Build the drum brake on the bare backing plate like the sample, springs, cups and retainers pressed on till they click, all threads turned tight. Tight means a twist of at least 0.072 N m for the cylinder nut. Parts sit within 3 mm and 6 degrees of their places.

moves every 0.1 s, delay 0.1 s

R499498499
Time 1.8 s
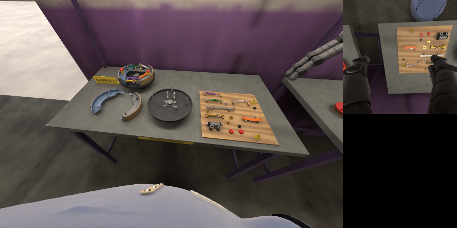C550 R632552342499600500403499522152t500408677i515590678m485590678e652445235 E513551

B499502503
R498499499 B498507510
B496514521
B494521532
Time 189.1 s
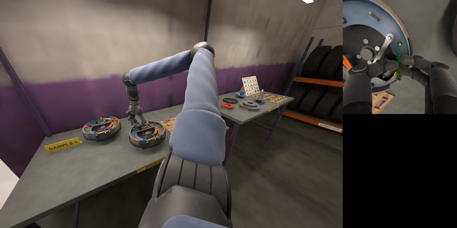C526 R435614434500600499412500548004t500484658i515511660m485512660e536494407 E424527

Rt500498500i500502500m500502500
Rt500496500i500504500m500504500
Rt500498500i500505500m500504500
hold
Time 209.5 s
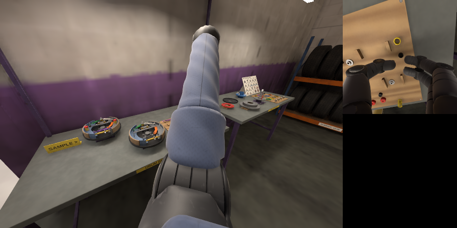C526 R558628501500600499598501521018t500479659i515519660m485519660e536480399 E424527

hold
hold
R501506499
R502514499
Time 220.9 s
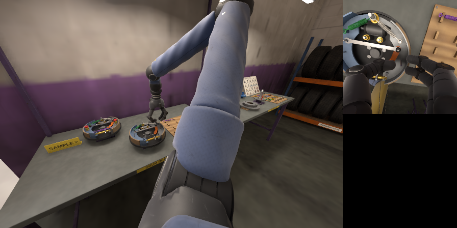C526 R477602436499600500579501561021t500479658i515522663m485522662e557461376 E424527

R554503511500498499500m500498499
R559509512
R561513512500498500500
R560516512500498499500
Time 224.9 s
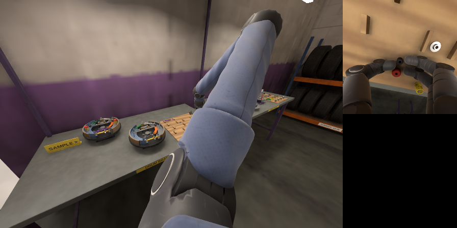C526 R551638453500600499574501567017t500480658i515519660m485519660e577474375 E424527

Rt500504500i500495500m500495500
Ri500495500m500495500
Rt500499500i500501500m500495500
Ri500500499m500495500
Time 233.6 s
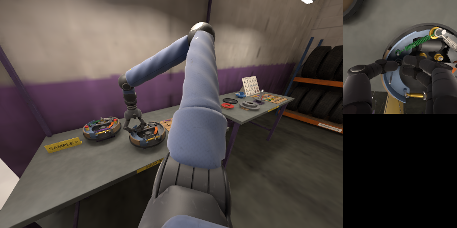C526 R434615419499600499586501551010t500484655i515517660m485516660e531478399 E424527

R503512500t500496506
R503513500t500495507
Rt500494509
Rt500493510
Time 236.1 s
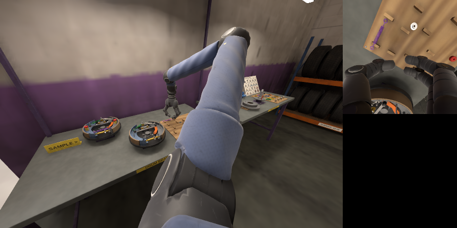C526 R500616471499600498584500446020t500477659i515521660m485520660e564484391 E424527

R536518526501514499500
R529517521501510499500
R517516513502506499500
R508514506501504499500
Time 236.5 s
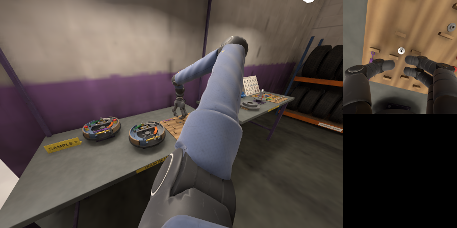C526 R516624483499600498570499428020t500477659i515521660m485520660e566491394 E424527

R503508501
R501502499501500500500
hold
hold
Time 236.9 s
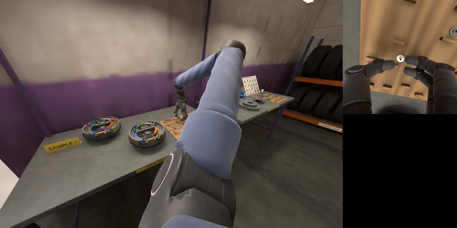C526 R518629485500600499567499426020t500477659i515521660m485520660e566493395 E424527

hold
hold
R499499499
hold
R499498499
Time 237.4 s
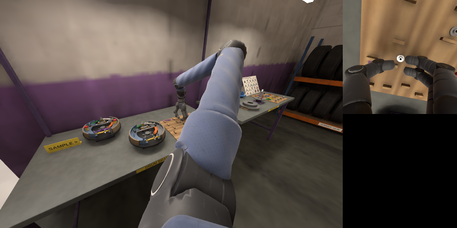C526 R518629485500600499567500426020t500477659i515521660m485520660e566493395 E424527

hold
hold
hold
R501506498
R501513498
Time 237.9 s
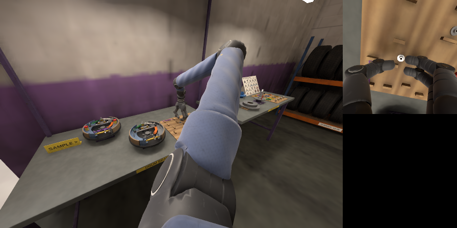C526 R518629485500600499567500426020t500477659i515521660m485520660e566493395 E424527

R500516498
R501514499
R501511499
R500508499
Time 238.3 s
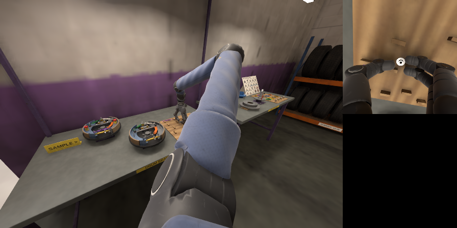C526 R518637485500600499567500426020t500477659i515520660m485520660e566497397 E424527

R500505498e499512507
R500504498
R499504498
Ri500502502
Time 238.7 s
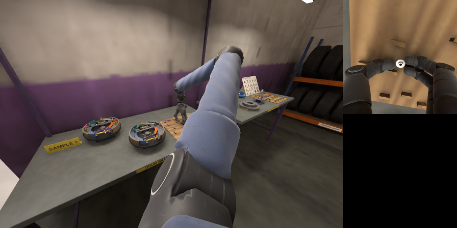C526 R518638486500600499567499426019t500477659i515519658m485520660e566499398 E424527

Ri500503503
hold
Rt500504500i500499503m500496500
R499501497t500505500i500497502m500495500
R498499497t500505500m500495500
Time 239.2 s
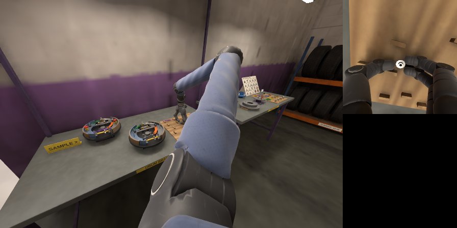C526 R518638485500600499568499426016t500480659i515518659m485518660e565499399 E424527

Rt500504500i500496501m500495500
R498500498t500504500i500495500m500495500
Rt500499500i500499500m500495500
Rm500494499
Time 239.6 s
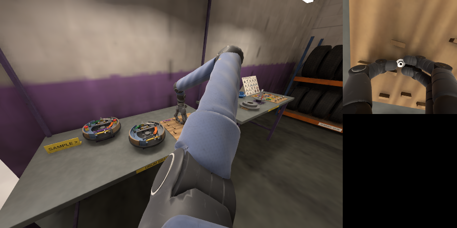C526 R518638485500600499568499426009t500483660i515517661m485514661e566498398 E424527

Ri500500499m500494499
Rt500502498i500498499m500500499
Rt500504498i500497499m500500499
Rt500505498i500496499m500500499
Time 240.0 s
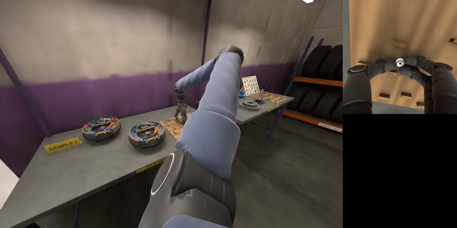C526 R518638485500600499568499426008t500482659i515517660m485509660e566498398 E424527

Rm500499499
hold
R498499497i500495498
R498492497
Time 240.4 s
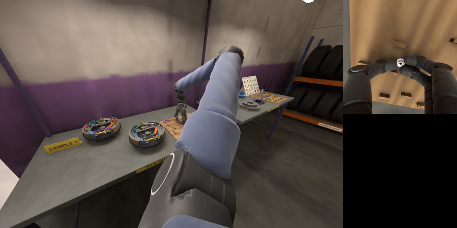C526 R518638485500600499568499426008t500483659i515517660m485510659e566498398 E424527

R497482497
R495472494500502500500t500503498m500499500
R492468488500503500500i500496498
R483471477500506500500
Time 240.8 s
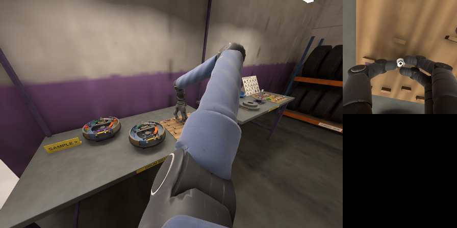C526 R517630483500600499566499425008t500483659i515517661m485510659e567493394 E424527

R474474467500509500500
R468476461500511500500
R467476458500513500500i500495498e508498494
R466475457499515500500t500504498
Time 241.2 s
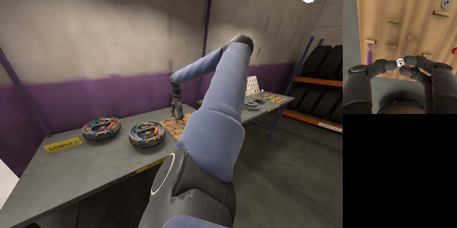C526 R507620472500600500557500418008t500483659i515517660m485510659e570489391 E424527

R465476456499516501500
R465477456499516501500
R465477456499515501500
R467481458499513500500
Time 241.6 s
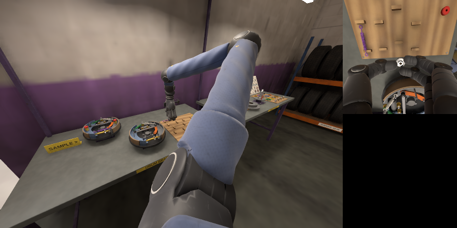C526 R491609451500600501535501406008t500483659i515517661m485510660e574487387 E424527

R470487462499511500500
R473493467498509501500e489493502
R478498472498506501500e486489501
R485502479499504500500
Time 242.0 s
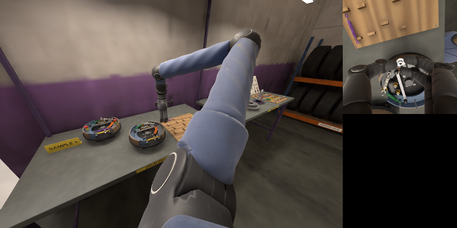C526 R479604436500600500520500402008t500483659i515517661m485510660e571483387 E424527

R491506487t500503498i500495497
R496505494m500499500
Rm500501500
hold
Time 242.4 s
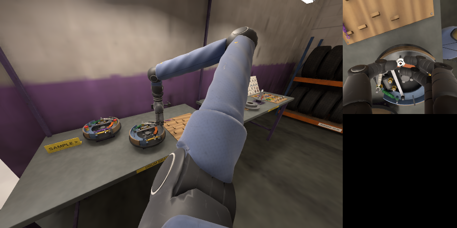C526 R476607432500600500518499402008t500483659i515517660m485509660e570484388 E424527

hold
hold
hold
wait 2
R501499498
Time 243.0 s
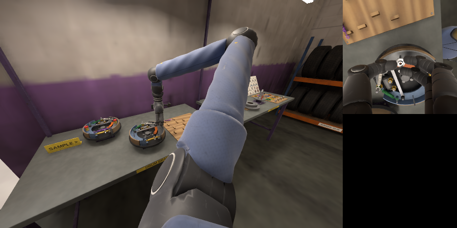C526 R476607432500600499518499402009t500483659i515517660m485511660e570484388 E424527

R501500499
R500501499
R500502499
R500503499
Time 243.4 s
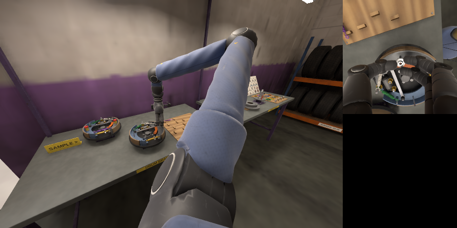C526 R476607432500600499518499402009t500483659i515517660m485511660e570484388 E424527

R500504499
R500504498
R500504498
R501504499
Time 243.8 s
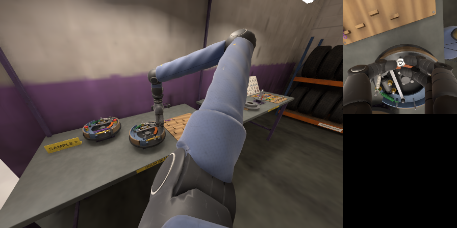C526 R476610432500600499518499402009t500483659i515517660m485511660e569486389 E424527

R501504499
R500504499
R500504498
R501504499
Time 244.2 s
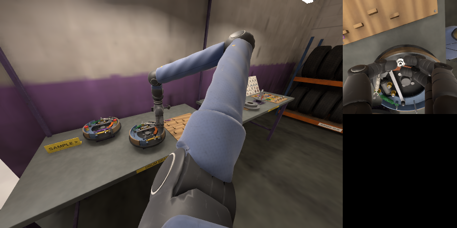C526 R475612432500600499518499402009t500483659i515517660m485511660e569486390 E424527

R501503499
R500502499
hold
hold
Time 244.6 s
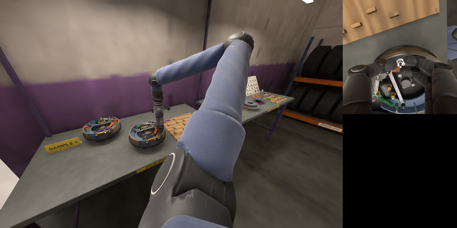C526 R475614432500600499518499402009t500483659i515517660m485511660e569487391 E424527

hold
Rt500501499i500498499
Rt500501500i500499500
Rt500498500i500502500m500502500
Rt500497500i500503500m500503500
Rt500496500i500504500m500505500
Rt500498500i500501500m500506500
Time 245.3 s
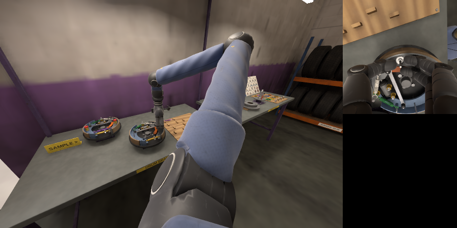C526 R475614432500600499518499402012t500481659i515518660m485512660e569487391 E424527

Ri500499500
Rt500501500
R501493499
R501484499
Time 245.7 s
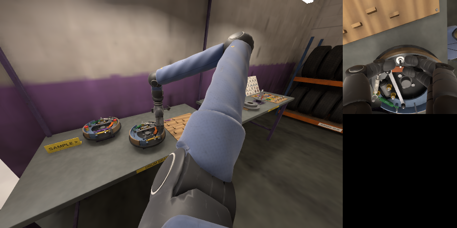C526 R475614432500600499518499402017t500479659i515519660m485518660e569487391 E424527

R507479502500499500500
R517478507500498500500
R531485514500495500500
R543495520500492500500
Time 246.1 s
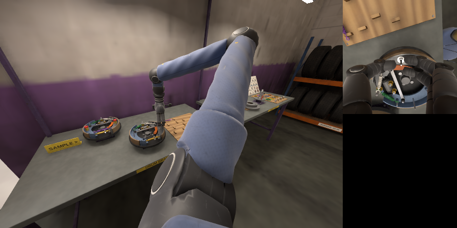C526 R479607434500600499519499402016t500480659i515519660m485518660e571483387 E424527

R551504525500490500500
R555509527500488500500
R555511527500487500500
R554512526501485500500
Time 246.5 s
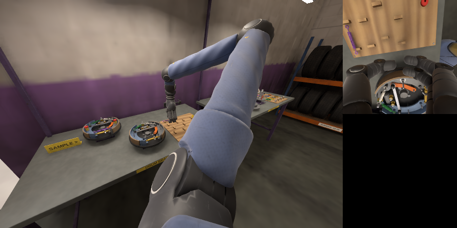C526 R499608444500600499533499406016t500480659i515519660m485518660e578479379 E424527

R554513526501485499500
R553513526501485499500
R553513527501485499500
R554513527501485499500e501506504
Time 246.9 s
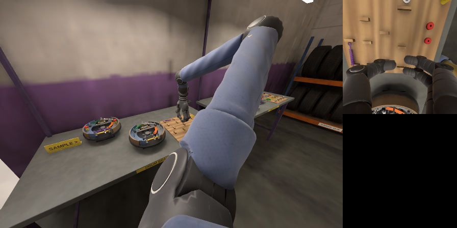C526 R522614456499600498553499415016t500480659i515519660m485518660e581478376 E424527

R553513526501487499500
R549512524501489500500
R543511521501491500500
R535512517501493499500
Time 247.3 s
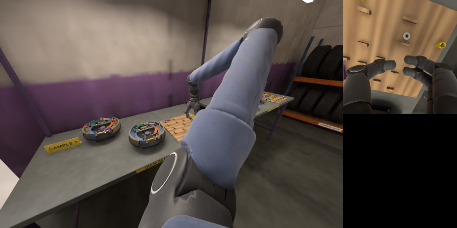C526 R547621469499600499570500429016t500480659i515519660m485518660e581480377 E424527

R524513511501495499500
R513514506
R505511502
hold
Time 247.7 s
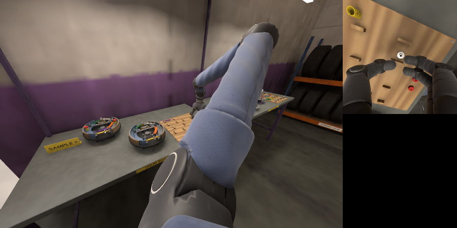C526 R556628474499600499574500433016t500480659i515519660m485518660e581483379 E424527

hold
R499498499
hold
hold
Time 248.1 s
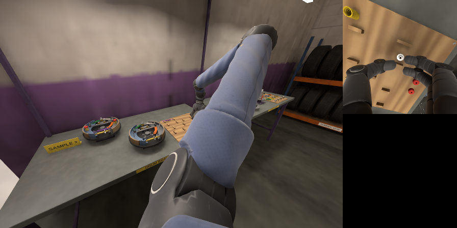C526 R556628474500600499574500433016t500480659i515519660m485518660e581483379 E424527

hold
R499499499
R498499499
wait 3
R501506500t500498499i500502500m500502500
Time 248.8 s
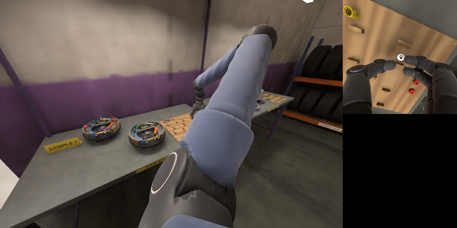C526 R556629474500600499574500433016t500480659i515519660m485518660e581483380 E424527

R502513500
R501516500
R500515500t500499500m500501500e500516511
R500511499e500515510
